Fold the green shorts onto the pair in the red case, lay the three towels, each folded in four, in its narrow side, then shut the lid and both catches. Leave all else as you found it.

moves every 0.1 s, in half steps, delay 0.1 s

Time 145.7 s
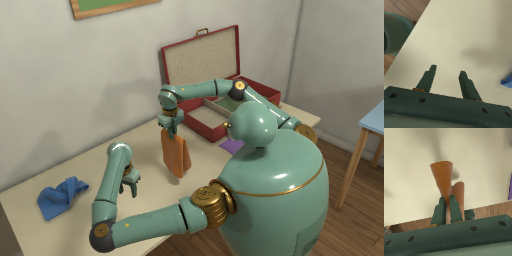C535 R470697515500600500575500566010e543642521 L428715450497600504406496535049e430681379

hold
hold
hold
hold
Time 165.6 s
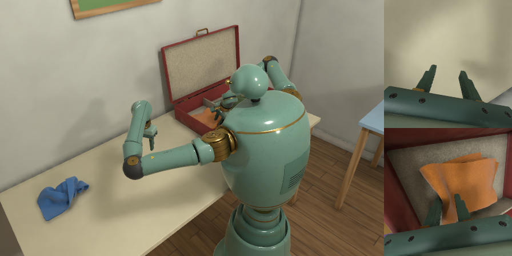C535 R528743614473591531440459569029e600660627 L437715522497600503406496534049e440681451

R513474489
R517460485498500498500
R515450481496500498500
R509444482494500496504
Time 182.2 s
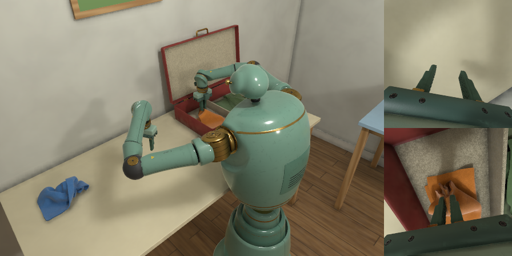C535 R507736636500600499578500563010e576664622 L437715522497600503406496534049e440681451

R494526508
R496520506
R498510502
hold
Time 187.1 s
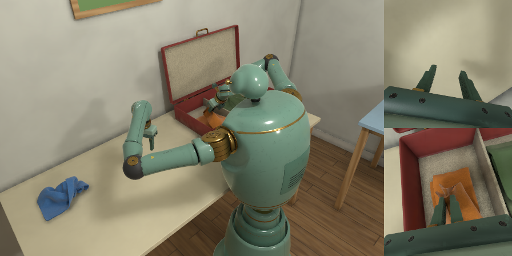C535 R517729624464583542576500565010e600658627 L437715522497600503406496534049e440681451

R481524521492500494500e478508499
R483522521492500496500
R485522519492500496500
R487520517494500496500
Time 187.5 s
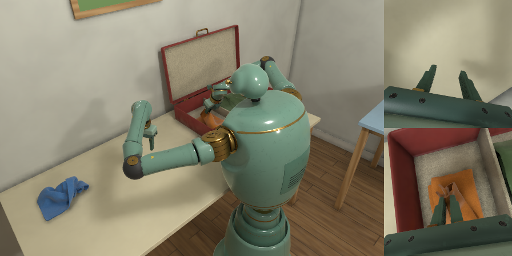C535 R513735629468587537576501565010e596661627 L437715522497600504406496534049e440681451

R489516515494500496500
R489514513496500496500
R492512510496500496500
R494510510496500496500
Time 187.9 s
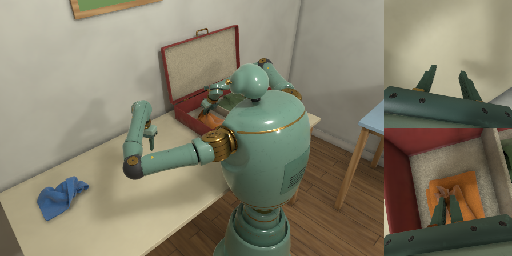C535 R510739632471590533576501565010e592664626 L437715522497600503406496534049e440681451

hold
R500500500
hold
hold
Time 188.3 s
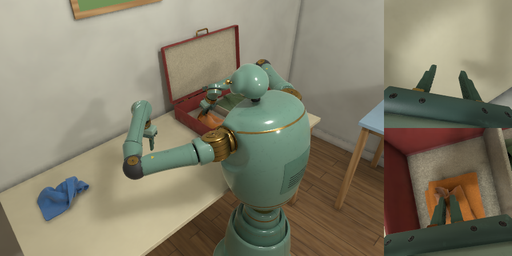C535 R509741633473591531576501565010e591664626 L437715522497600503406496534049e440681451

R498504504496500498500
R496508506492500494500
R496510510492500492500
R495512512491500490500
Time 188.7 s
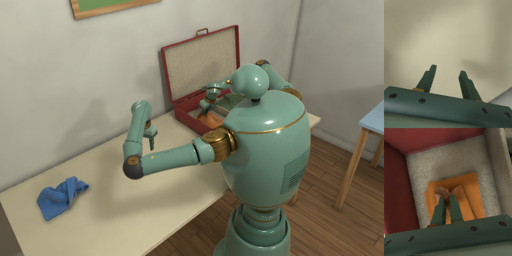C535 R508742634475593528576501565010e590665626 L437715522497600503406496534049e440681451

R495514512489500489500
R493514514489500489500
R493514514487502489500
R493514514487502489500
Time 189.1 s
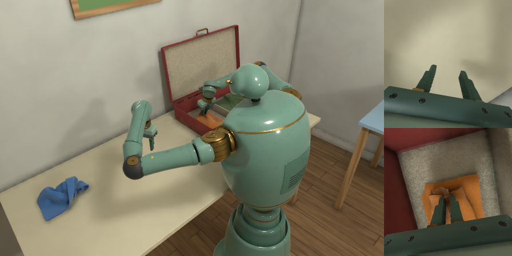C535 R507745637483596520576500565010e585667625 L437715522497600503406496534049e440681451

R493512514489500489500
R495512512491500490500
R496510510492500492500
R496508508492500494500
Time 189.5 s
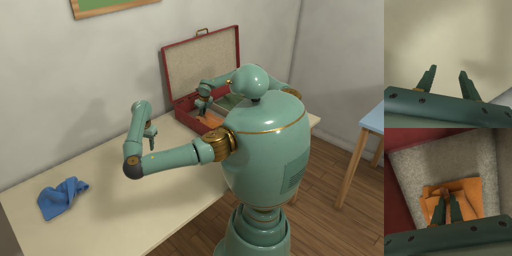C535 R505748640491599511577500564010e579670623 L437715522497600503406496534049e440681451

hold
hold
R500500500
hold
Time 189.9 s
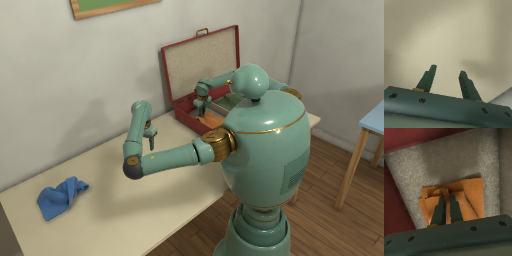C535 R505749641494600507577500564010e576672622 L437715522497600504406496534049e440681451

hold
hold
R500500500500500500510
hold
hold
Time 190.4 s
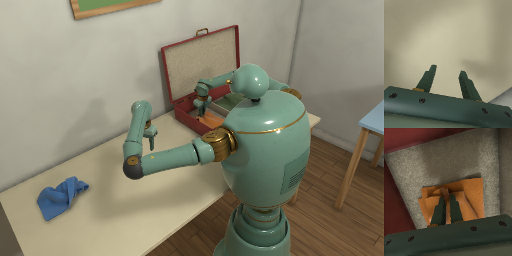C535 R505749641494600507577500564010e576672622 L437715522497600503406496534049e440681451

hold
R500500500500500500515
hold
R500500500500500500515
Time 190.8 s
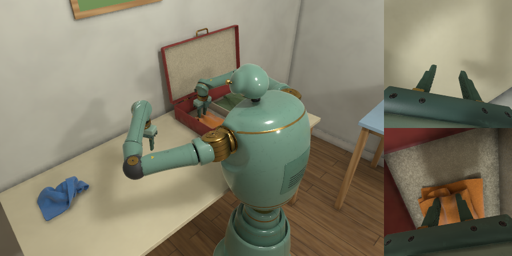C535 R505749641494600507577500564035e576672622 L437715522497600503406496534049e440681451

hold
R502500500500500500510
hold
R500498500
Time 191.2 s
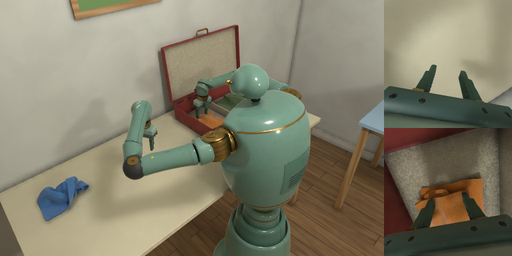C535 R505749641494600507577500564060e576672622 L437715522497600503406496534049e440681451

R500490498
R500478498
R500468498
R500462496502498502503
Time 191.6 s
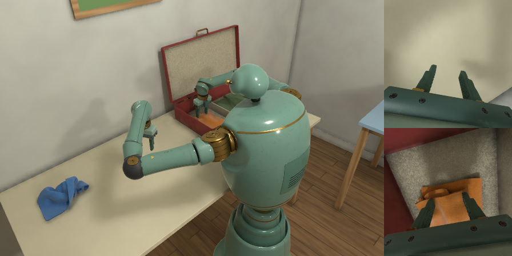C535 R505747641494600507577500564060e576670622 L437715522497600503406496534049e440681451

R500456494502498502503
R500452492
R503446486502500502500
R507444480504500502505
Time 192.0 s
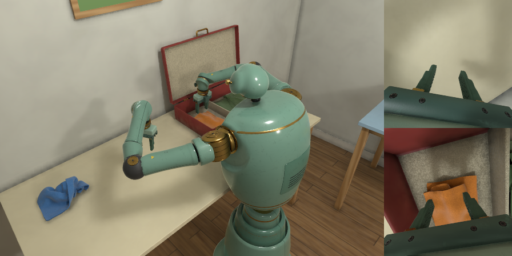C535 R505737640493599508576500565063e578665622 L437715522497600503406496534049e440681451

R509446476504500502500
R511450473
R511456475500500502500
R507464478502500502500
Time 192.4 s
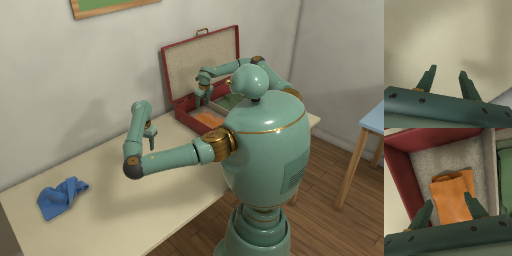C535 R507726635491599511576500565068e583657623 L437715522497600503406496534049e440681451

R505480486
R502494494500500500503
R500498500
hold
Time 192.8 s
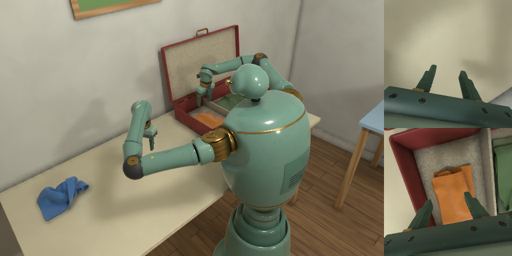C535 R508721632490599512576500565071e585654623 L437715522497600503406496534049e440681451

hold
hold
R498512504498500498500
R496526508494500496497
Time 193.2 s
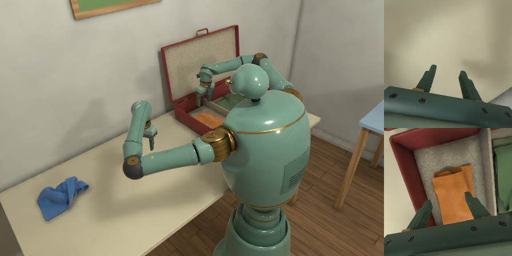C535 R508721632490599512576500565071e585654623 L437715522497600504406496534049e440681451

R494536510494500494500
R493540512494500494500
R495542512492500494500
R495544512492500494500
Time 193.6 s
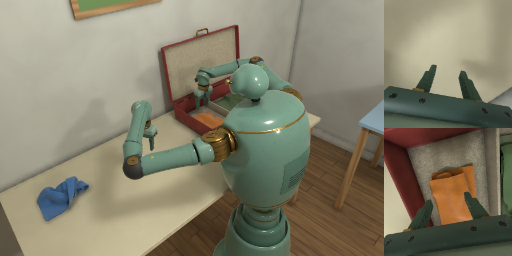C535 R506729634495600507576500565068e580658622 L437715522497600503406496534049e440681451

R496546510492500494500
R496546506492500494500
R498542504494500496500
R498538502
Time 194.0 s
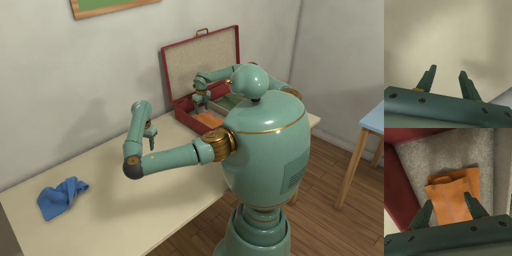C535 R505739636500600500576500565068e574666621 L437715522497600503406496534049e440681451

R500534502
R500530500
R500524500
R500520500
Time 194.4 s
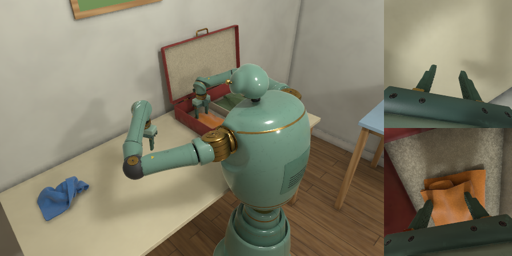C535 R505747636500600500576500565068e573671621 L437715522497600503406496534049e440681451

R500510500500500500497
hold
hold
hold
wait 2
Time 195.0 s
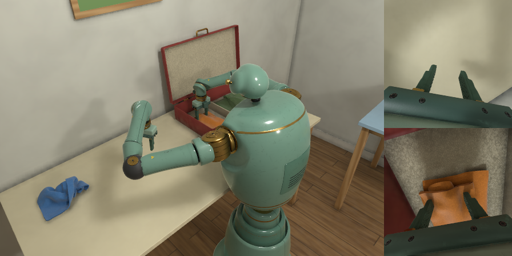C535 R505749636500600500576500565065e572672620 L437715522497600503406496534049e440681451

R500500500
R500502500
hold
R500502498
R500504498
hold
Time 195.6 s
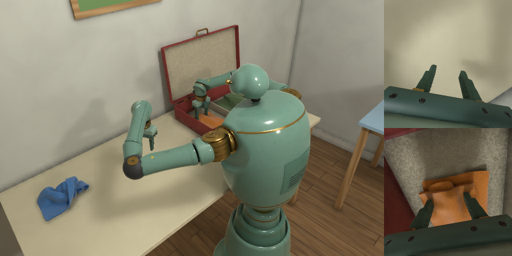C535 R505749636500600500576500565065e572672620 L437715522497600503406496534049e440681451

R502502500
R502504500
hold
R500502500
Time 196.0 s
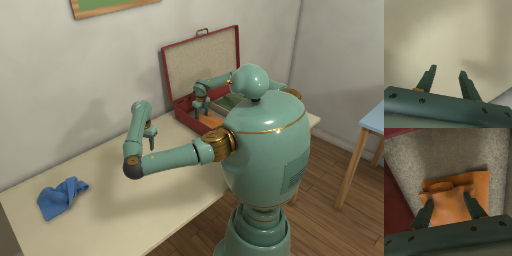C535 R505750636500600500576500565065e572673620 L437715522497600503406496534049e440681451

R500502498
hold
R500502500
hold
R502502500500500500506
R504502502
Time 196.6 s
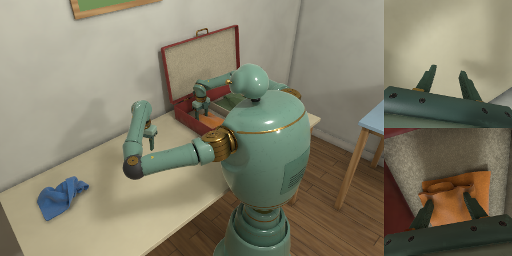C535 R505751636500600500576500565065e572673620 L437715522497600503406496534049e440681451

R504502502500500500507
R506502504
R506502504500500500505
R506502504
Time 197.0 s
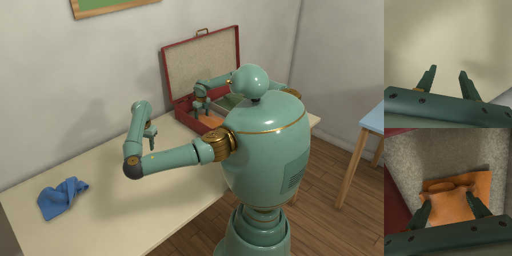C535 R505751637500600500576500565075e572673621 L437715522497600504406496534049e440681451

R506500502500500500505
R506502502
R504502504500500500505
R504502504
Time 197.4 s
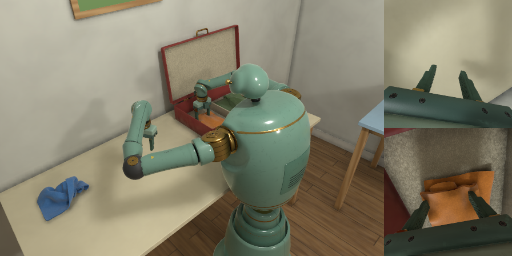C535 R506751637500600500576500565084e573673621 L437715522497600504406496534049e440681451

R504500504500500500505
R506502504
hold
hold
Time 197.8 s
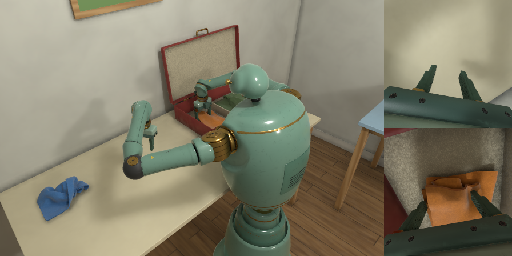C535 R507751638501600500576500565094e574673621 L437715522497600504406496534049e440681451

hold
R502490500
R502478500
R500468500
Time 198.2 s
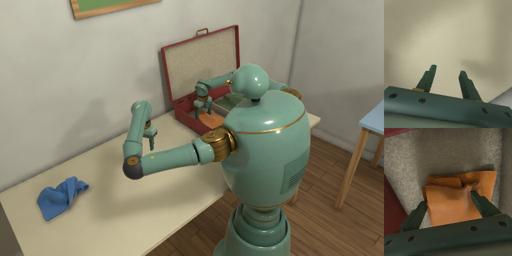C535 R507750639501600500576499565094e574673621 L437715522497600503406496534049e440681451

R498460500500500502500
R500454498
R502450498
R500448496504500504500
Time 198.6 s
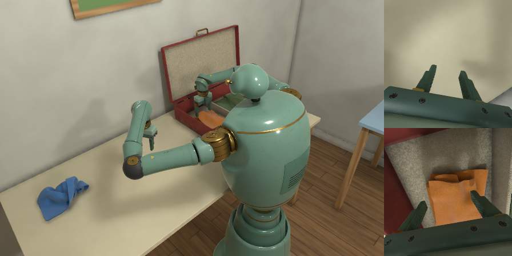C535 R507741638500600500576500565094e576668622 L437715522497600503406496534049e440681451

R500446490508500506500
R503446484508500506500
R503446480508500506500
R501450476508500506500
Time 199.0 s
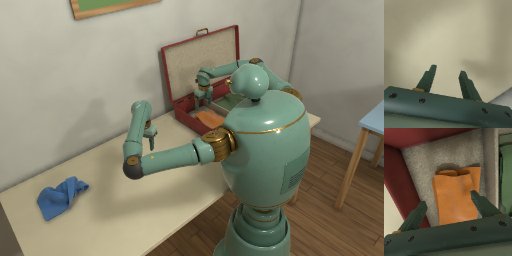C535 R508729636495600505576500565094e580661623 L437715522497600503406496534049e440681451

R501454474508502506500
R501460476506500504500
R501466480504500504500
R501482488
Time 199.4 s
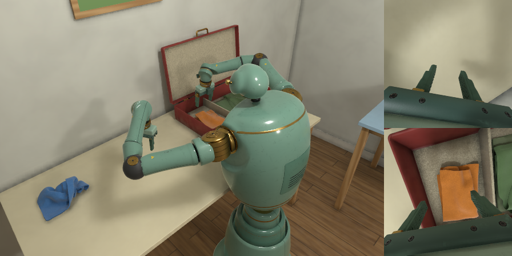C535 R508719631491599511576500564094e585654623 L437715522497600503406496534049e440681451

hold
R500500500
hold
hold
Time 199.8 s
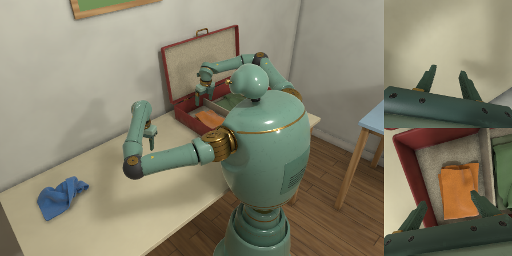C535 R508718630490599511577501564094e586653622 L437715522497600503406496534049e440681451

B500503500
B499508500
B499514500
B499519500
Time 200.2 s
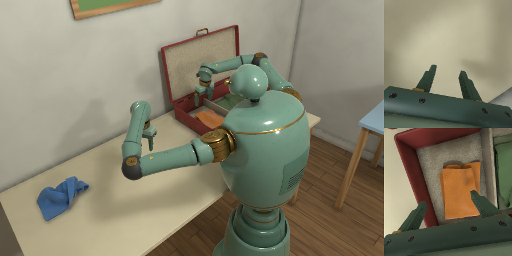C535 R506718628490599511577501564094e584653621 L436715521497600503406496534049e439681450

B498524500
B497530501
B497535501
B497539501
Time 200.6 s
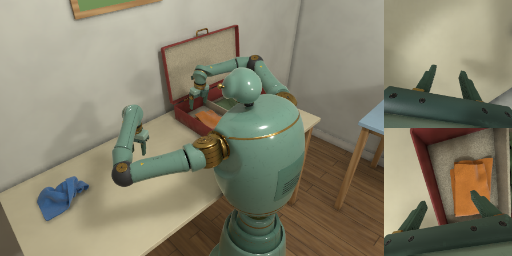C535 R498718620490599511577501564094e577653614 L427715512497600503406496534049e432681442

B496543500
B496547500
B496550501
B496553501
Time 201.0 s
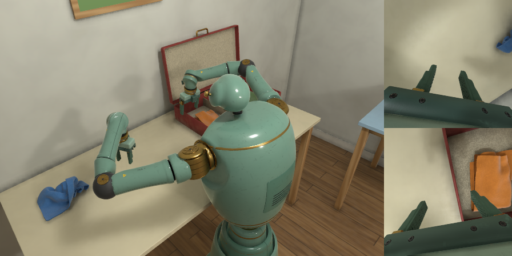C535 R484718605490599511576501564094e563653600 L414715497497600503406496534049e419681428

B496555501
B495557501
B495557501
B495558501
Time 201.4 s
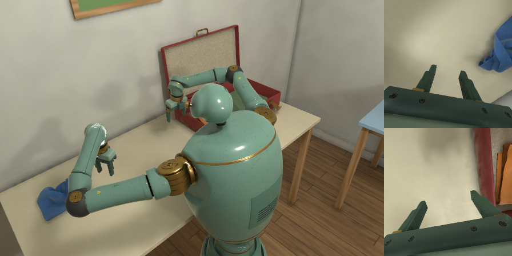C535 R466718587490599511576501565094e546653582 L396715479497600503406496533049e402681410

B495558501
B495558501
B496556501
B496554500
